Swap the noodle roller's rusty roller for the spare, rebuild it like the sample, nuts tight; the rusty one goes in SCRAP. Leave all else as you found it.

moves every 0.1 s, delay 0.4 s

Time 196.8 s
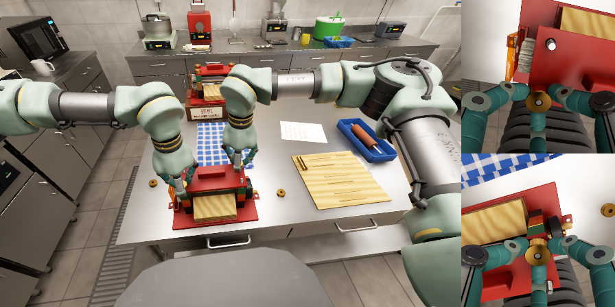C544 R508603344500600500573500431023t500480646i517510646m484511646e576537328 L469603323499600500573500568024t500520646i517491646m483490646e403536302 E493545

R500499499500571500500 L500499498499572500500
R500499499500571500500 L500499498500571500500
R500499499500572499500 L500499498500571500500
R500499499500572499500 L500498498500572500500
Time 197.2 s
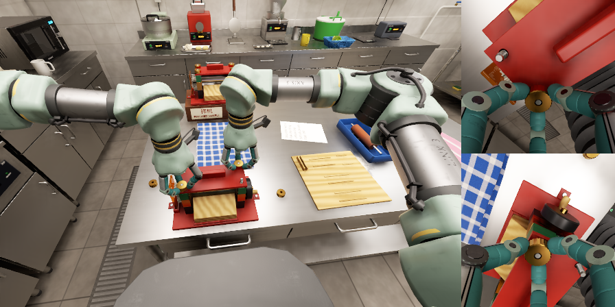C544 R508603344500600499499499400023t500480646i517510646m484510646e577541329 L469603324500600500600500492024t500520646i518491646m483490646e403531302 E493545

R500499499500572500500 L500499498500572500500
R500499499501571500500 L500498498500572500500t500489495m512509493
R500499499501568500500m512487492 L499498498500568500500
R500499499500549500500 L499498498500549500500
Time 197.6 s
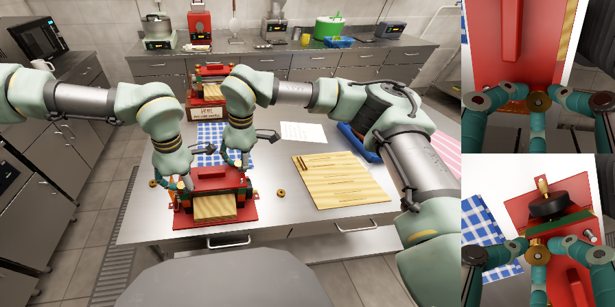C544 R508603344500600499426499433023t500480646i517510646m484510646e577548329 L469603324500600500562500422024t500520646i517491646m483490646e404528301 E493545

R500499499500527500500
L499498498500509500500
hold
hold
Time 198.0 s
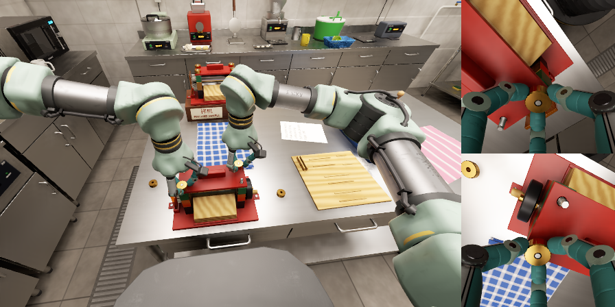C544 R508603344500600500401500513023t500480646i517510646m483510646e576554330 L469603324500600500480500402024t500520645i517490646m483490646e405524300 E493545

hold
L500499499500500500500m512510493
hold
hold
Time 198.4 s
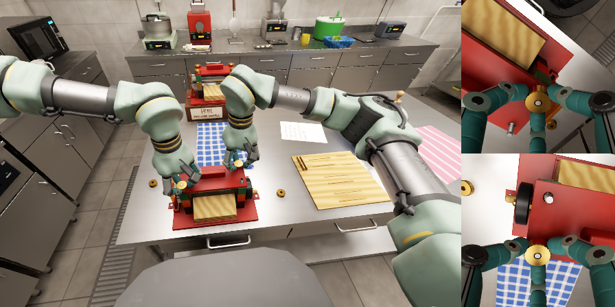C544 R508603344500600500402500521023t500480646i517510646m483510646e576555330 L469603324501600500472500404024t500519645i517490646m483490646e405524300 E493545

hold
L500499499500500500500
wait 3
R500498499500494500500t500508496i490494495m509491495 L499498498500492500500t500492496i491507495m509507495
R500498499500484500500t500502499i497498499m503497499 L499497498500482500500t500498499i497502499m503502499
R500497499500464500500t500499500i501500500m499501500 L499496498500462500500t500501500i501499500m499500500
R501495499500445500500t500498500i502501500m498502500 L499494498500444501500t500502500i501499500m498500500
R501493499500431500500t500498500i502501500m498502500 L500493498500431501500t500502500m498500500
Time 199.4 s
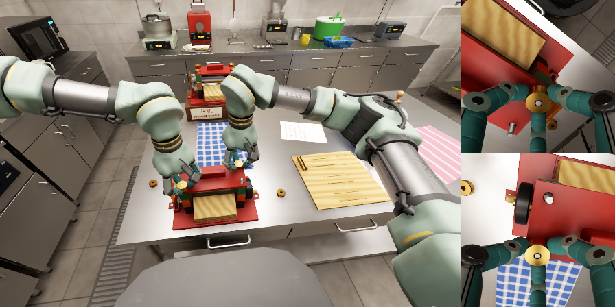C544 R508603344500600500402500520023t500480646i517510646m483510646e576555330 L469603324501600500472500404024t500520645i517490646m483490646e406524301 E493545

R500492499500425500500 L500493498500425500500
R500494498500424500500 L500494499500424500500i500500499
R500495498500423500500 L500495499500423500500i499499499
R500496498500423500500m499500500 L500496499500424500500
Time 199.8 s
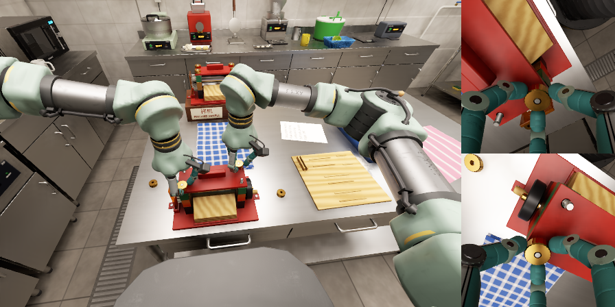C544 R508602344500600500402500478028t500477646i519511646m481511646e576552330 L469602323500600500516500401028t500522646i520489647m481489646e405525300 E493545

R500497499500423500500t500499500i501500500m499501500 L500498499500424500500t500501500i501499500m499499500
R500498499500424500500m498501500 L500499499500424500500m498499500
R500499499500424500500t500499500i502501500 L500499498500423500500t500502501i502499501
R500499499500424500500 L501499499500423501500
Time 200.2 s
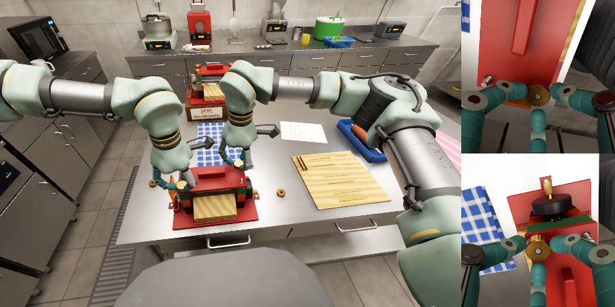C544 R508601344500600500454500411030t500476646i520512646m480512647e577544329 L469601323500600500586500448029t500523646i519489646m480489646e404527301 E493545

R501499498500424500500 L501499498500423501500
R501499498500424500500 L501499499500424501500
R501499498500424500500 L500499499501424500500
R500498499500423500500 L500498499501424500500
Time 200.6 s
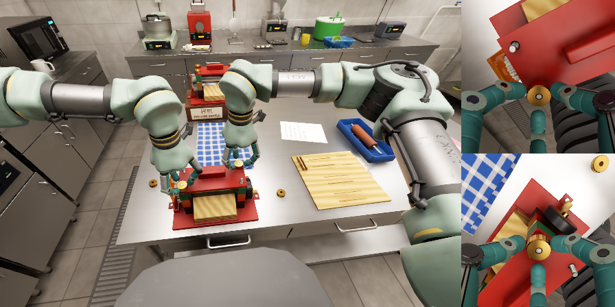C544 R508601344500600500539500408033t500476646i521512646m479512647e576538329 L469601323500600500595500532032t500524646i521488646m479488646e403531301 E493545

R500498499500423500500 L500499499500423500500
R500500499500423500500 L500500498500423500500
R500502499500424500500 L500502499500423500500
R500503499500424500500 L500504499500424500500
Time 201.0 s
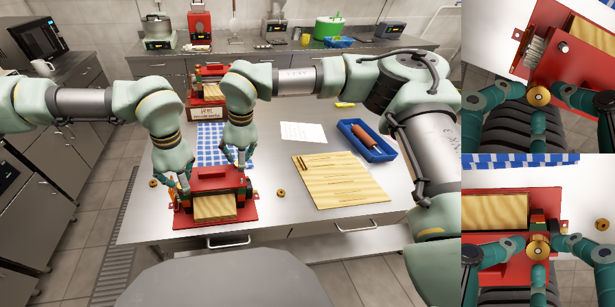C544 R508601344500600500596500470034t500475646i522513646m478513647e576534328 L469601323500600500536500593034t500525647i521488647m479488646e403535302 E493545

R500504499500424500500 L501504499500424500500
R500504499500423500500 L501504499500424500500
R501503499500423500500 L501503499500424500500
R501501498500423500500 L500501499500424500500
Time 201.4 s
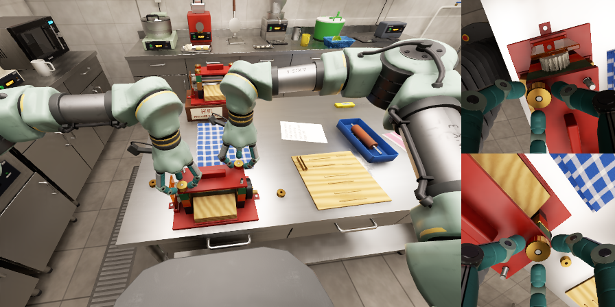C544 R508601344500600501584500555034t500475646i522513646m478513647e576530327 L469601323500600500451500587034t500525647i521488647m479488646e402540303 E493545

R501499499500428500500 L500500498500427500500
R500499498500448500500 L500499498500448500500
L500499498500471500500
R500499499500490500500
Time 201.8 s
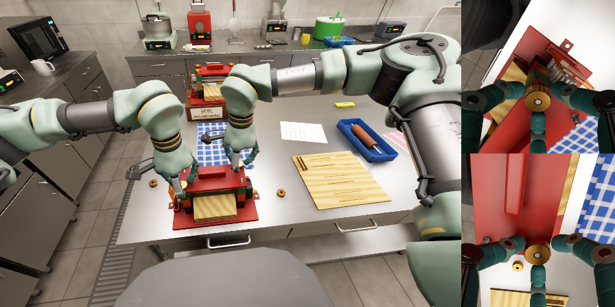C544 R508603344499600500500500600034t500475646i522513646m478513647e575527326 L469603324500600500400500508034t500525647i521488647m479488646e402550304 E493545

hold
hold
hold
R500499498500501500500t500505500i497498500m504498500 L501499499500501500500t500495500i496503500m503502501
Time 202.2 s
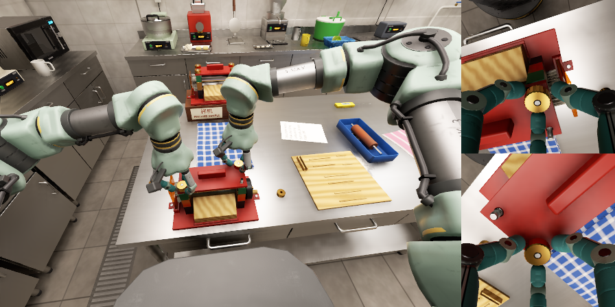C544 R508603344499600500457500590034t500475646i522513646m478513647e575526326 L469603323500600500407500463034t500525647i521488647m479488646e402553304 E493545

R500499498500502500500 L501499499500502500500
R500499498500503500500t500505500i497498500m504497500 L501499499500503500500t500495500i495503500m504502500
R500498499500503500500t500499500i496498500m500499500 L500499499500503500500t500499499i498501499m502501499
R500499499500503500500 L500499499500503500500t500495497i493504496m507504496
R500499499500506500500t500506498i495497498m507496497 L500499499500506500500t500490495i487507493m513507493
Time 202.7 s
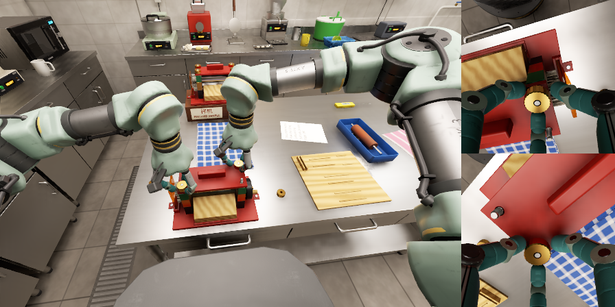C544 R508603344499600500456500590029t500478647i520512646m480512647e574526326 L469603323500600500407500462028t500521647i519489647m480489647e402553304 E493545

R500499499500524500500t500511496i491495495m512493494 L500498499500524500500t500487494i484509491m516509491
R501499499500546500500t500510497m511494495 L500498499500546500500t500489495i485509492
R500498499501563500500t500510496i490495495m512493494e501511503 L500498499500563500500m516508492
R500498499501569500500m511493495 L500498499500569500500
